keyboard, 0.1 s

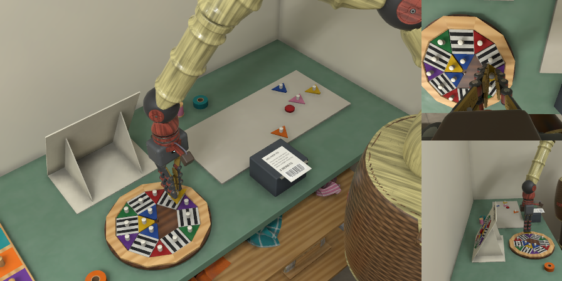R -143 986 886, 0 100 1, 74 -1 67, 11. Camera 1066, -3 68 73, 100 5 0

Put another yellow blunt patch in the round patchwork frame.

> a7 f5 s19 e7 x3
